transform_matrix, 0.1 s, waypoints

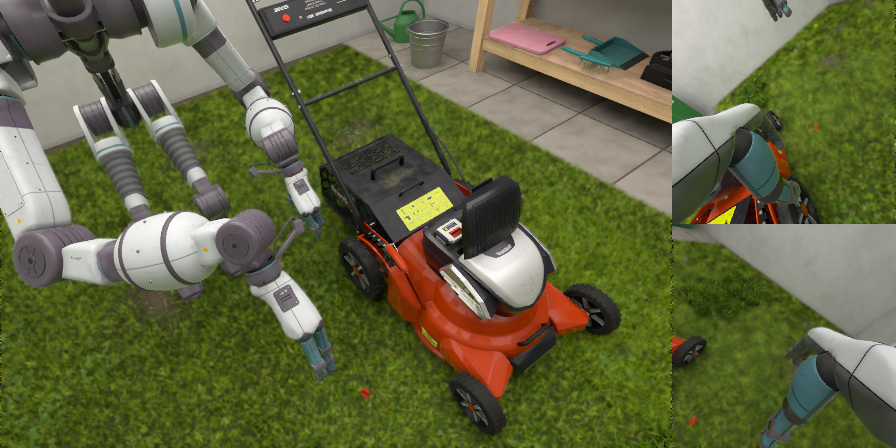R 854 100 613, 0 0 -100, 100 0 0, 119, tips 21 -14 152, 30 130 154, 6 130 155. L 470 313 483, -1 8 -100, -100 1 1, 40, tips 22 -15 153, 22 -96 155, 8 -55 93. Camera 1232 -1 1334, -61 32 -72, 54 83 -9
right matrix: 0.001 1.000 0.000 0.854 1.000 -0.001 -0.001 0.100 -0.001 0.000 -1.000 0.613; gripper: 0.119; thumb: 0.021 -0.014 0.152; index: 0.030 0.130 0.154; middle: 0.006 0.130 0.155
left matrix: -0.007 -1.000 -0.011 0.470 -0.997 0.007 0.080 0.313 -0.080 0.011 -0.997 0.483; gripper: 0.040; thumb: 0.022 -0.015 0.153; index: 0.022 -0.096 0.155; middle: 0.008 -0.055 0.093

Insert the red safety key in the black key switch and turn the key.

right matrix: 0.001 1.000 -0.001 0.854 1.000 -0.001 0.000 0.100 0.000 -0.001 -1.000 0.613
left matrix: -0.018 -1.000 -0.011 0.599 -0.996 0.017 0.090 0.271 -0.090 0.012 -0.996 0.417; gripper: 0.011; thumb: 0.021 -0.037 0.153; index: 0.023 -0.079 0.155; middle: 0.008 -0.054 0.093
